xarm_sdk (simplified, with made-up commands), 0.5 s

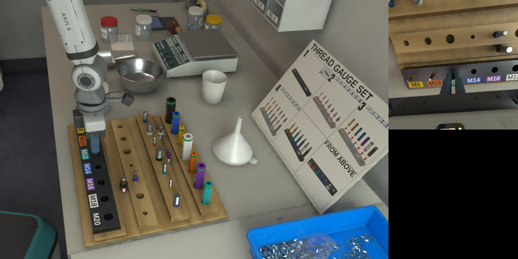R 463 19 57, 0 0 -100, 37 -93 0, 7. Base. Camera 694 -756 782, 2 77 -63, 99 6 10
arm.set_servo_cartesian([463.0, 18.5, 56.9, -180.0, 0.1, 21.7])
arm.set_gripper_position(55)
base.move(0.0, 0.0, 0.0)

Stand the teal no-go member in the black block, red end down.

arm.set_servo_cartesian([462.9, 18.6, 52.5, -180.0, -0.1, 21.7])
arm.set_gripper_position(187)
base.move(0.1, 0.0, 0.0)
